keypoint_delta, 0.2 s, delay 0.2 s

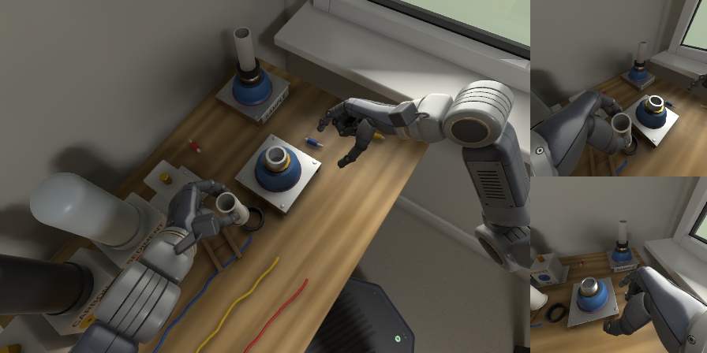R 90 503 284, -54 82 -22, -38 0 93, 49, tips 15 3 124, 15 91 126, 7 43 75, -10 41 66, -21 39 60. L -113 496 164, 49 82 29, 50 0 -86, 32, tips 15 -19 124, 24 -66 125, 7 -67 126, -10 -42 56, -22 -42 51. Base. Camera 654, -8 91 40, 100 9 0

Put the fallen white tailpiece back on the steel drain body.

R500500501498501504502501496t500500500i500500500m500500500r500500500l500500500 L540451557495500513510500488t501487497i499505499m500507498r500500501l500500500 B500500500
